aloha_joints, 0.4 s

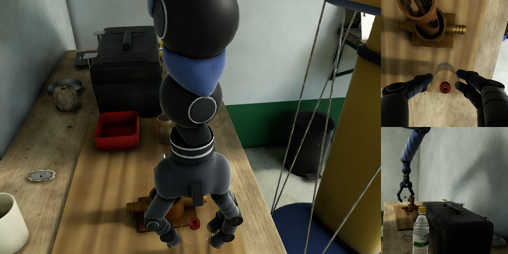R joints 90 -3 -120 80 -60 5 14, 732 191 84, -1 0 -100, -94 33 1, 50, tips 0 -37 176, 15 36 178, -15 36 178. Torso joints 923. Camera 892 490 531, -38 -74 -56, -88 47 -1
[1.573, -0.054, -2.093, 1.398, -1.053, 0.095, 0.238, 0.33, 0.000, -0.037, 0.176, 0.015, 0.036, 0.178, -0.015, 0.036, 0.178, 0.923]

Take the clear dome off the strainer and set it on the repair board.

[1.569, -0.054, -2.094, 1.396, -1.051, 0.091, 0.238, 0.28, 0.000, -0.035, 0.176, 0.015, 0.035, 0.177, -0.015, 0.035, 0.177, 0.923]
